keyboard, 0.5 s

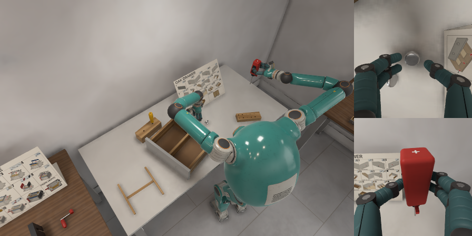R 536 1068 1231, -59 29 75, 78 -3 62, 34, tips 0 -21 142, 12 30 148, -12 30 148. L 121 1357 1021, 0 100 0, -38 0 92, 40, tips 0 29 145, 12 -28 146, -12 -28 146. Base. Camera 1403, -1 80 60, 100 2 0

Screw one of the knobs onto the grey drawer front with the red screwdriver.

R> x15 L> d1 f17 w1 thumb 0 3 0 index 0 -2 1 middle 0 -1 0
